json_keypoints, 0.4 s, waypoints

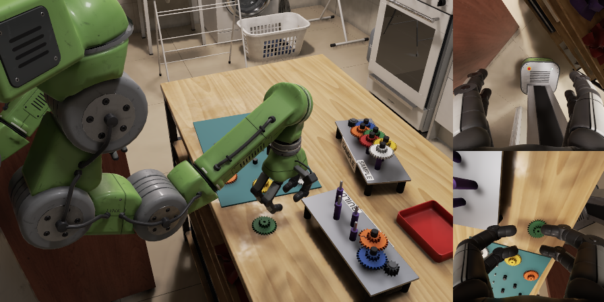R 376 -375 93, 1 0 -100, -86 50 -1, 33, tips 18 -24 130, 18 25 130, -18 25 130, -18 -25 130. L 363 139 106, 0 0 -100, 0 -100 0, 126, tips 18 74 147, 18 -74 147, -18 -74 147, -18 74 147. Base. Camera -285 -589 762, 70 37 -61, 44 -90 -4
{"right": {"points": [375.0, -374.7, 212.8, 399.0, -387.9, 92.9, 352.8, -361.2, 92.6], "thumb": [18.4, -24.0, 130.2], "index": [18.4, 25.4, 130.2], "middle": [-18.4, 24.9, 130.0], "ring": [-18.4, -24.7, 130.1]}, "left": {"points": [362.8, 138.8, 226.5, 362.5, 65.8, 106.4, 362.5, 211.9, 106.5], "thumb": [18.4, 74.0, 146.6], "index": [18.4, -74.1, 146.5], "middle": [-18.4, -74.1, 146.5], "ring": [-18.4, 74.1, 146.5]}, "base": [0.0, 0.0, 0.000]}

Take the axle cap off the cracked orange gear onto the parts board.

{"right": {"points": [378.5, -456.4, 252.4, 392.8, -473.0, 132.4, 363.1, -440.4, 132.5], "thumb": [18.4, -19.8, 129.0], "index": [18.4, 16.4, 127.9], "middle": [-18.4, 16.5, 127.7], "ring": [-18.4, -16.3, 127.7]}, "left": {"points": [362.7, 138.5, 225.8, 362.6, 65.5, 105.8, 362.5, 211.6, 105.8]}}
